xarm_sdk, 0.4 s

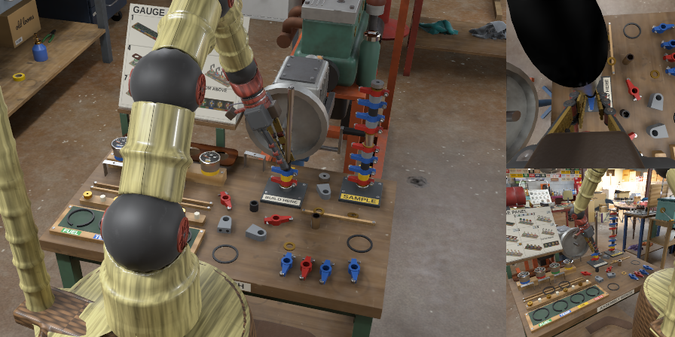R 700 10 886, 7 -43 -90, -99 -14 0, 21. Camera -550 -412 1806, 75 31 -59, 39 -92 2
arm.set_servo_cartesian([699.8, 10.2, 886.0, -179.7, -25.8, -81.8])
arm.set_gripper_position(136)

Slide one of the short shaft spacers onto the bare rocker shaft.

arm.set_servo_cartesian([699.4, 10.1, 885.5, -179.7, -25.8, -81.9])
arm.set_gripper_position(272)
